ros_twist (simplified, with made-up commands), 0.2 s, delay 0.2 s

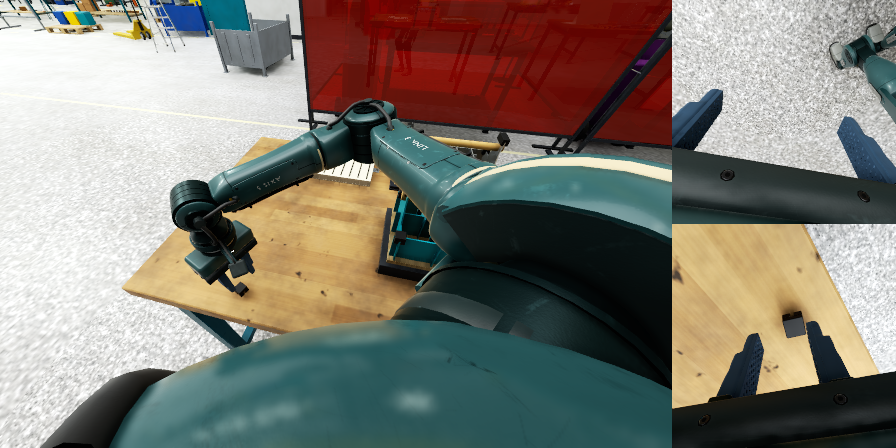R 413 -58 60, -1 0 -100, -26 97 0, 42. L 300 420 263, 0 0 -100, -63 -78 0, 110. Base. Head -41 48. Camera 89 -51 507, 51 -44 -74, -65 -76 0

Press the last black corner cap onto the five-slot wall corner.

right_twist: {linear: {x: 0.000, y: 0.003, z: -0.006}, angular: {x: 0.00, y: 0.00, z: 0.00}}
right_gripper: {position: 0.042}
left_twist: {linear: {x: 0.000, y: 0.000, z: 0.000}, angular: {x: 0.00, y: 0.00, z: 0.00}}
left_gripper: {position: 0.110}
cmd_vel: {linear: {x: 0.000, y: 0.000}, angular: {z: 0.00}}
head: {pan: 0.00, tilt: 0.00}
